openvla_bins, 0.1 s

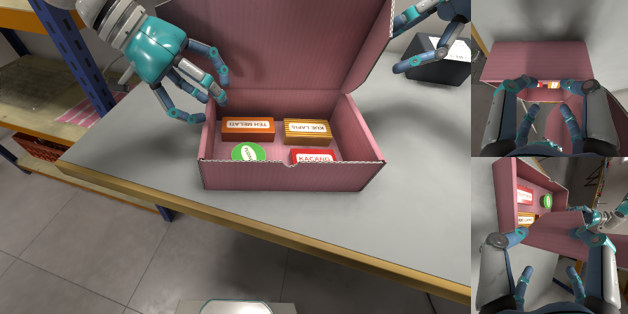R 212 -173 309, -80 46 38, -50 -86 -3, 86, tips 0 -49 123, 47 0 123, 0 49 123, -50 0 123. L -39 -91 339, 67 47 57, -51 -26 82, 50, tips 0 30 123, 32 0 123, 0 -33 123, -34 0 123. Base. Head 1 51. Camera 1090, 0 -63 -78

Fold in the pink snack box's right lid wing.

120 124 131 124 112 132 175 128 128 128 128 128 128 128 128 128 128 128 128 128 128 128 128 128 128 132 128 128 128 128 128 128 128 128 128 128 128 128 128 128 128 128 128
